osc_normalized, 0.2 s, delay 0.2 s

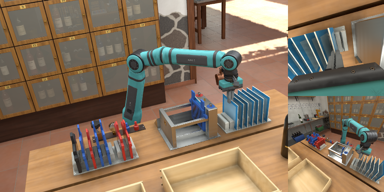R 466 562 1051, 0 0 -100, 20 -98 0, 2. Base. Camera 1771 101 1829, -89 1 -46, 7 99 -12

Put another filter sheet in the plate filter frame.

[-0.005, 0.001, 0.257, -0.002, 0.002, -0.006, 1.00, 0.000, 0.000, 0.000]
